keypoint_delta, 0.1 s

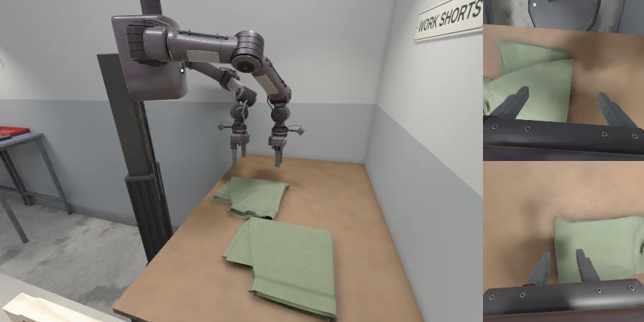R 145 411 899, -3 99 -10, -32 -10 -94, 40. L -26 412 961, -4 99 -10, 32 11 94, 110. Base. Camera 538, -2 40 91, 100 4 0

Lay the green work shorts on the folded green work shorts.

R499506500 L500505500497500494501501505 B500500500
